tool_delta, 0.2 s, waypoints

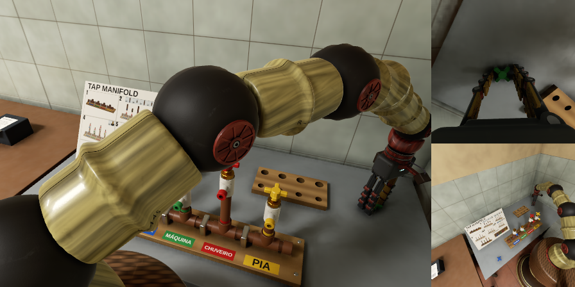R 491 617 590, -1 100 0, -92 -1 -38, 50. Base. Camera 638, 1 57 82, 100 -2 0

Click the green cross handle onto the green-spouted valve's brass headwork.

R500500498500500500460 B500500500
